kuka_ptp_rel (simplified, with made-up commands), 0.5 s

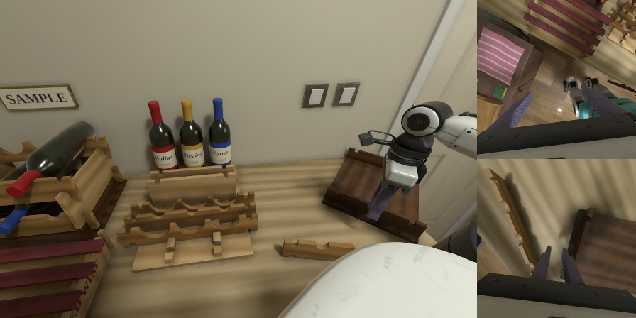R joints 99 130 -92 117 88 -96 -27, 159 -574 93, 1 1 -100, 26 -97 -1, 28. L joints -10 126 45 109 135 -103 42, 320 300 359, 0 0 -100, 0 -100 0, 128. Torso joints 381. Base. Head -43 34. Camera 135 -60 508, 61 -56 -56, -68 -73 0

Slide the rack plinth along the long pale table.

R: PTP_REL {A1 -0.16, A2 -6.91, A3 -1.87, A4 -15.24, A5 -1.48, A6 1.81, A7 -4.94}
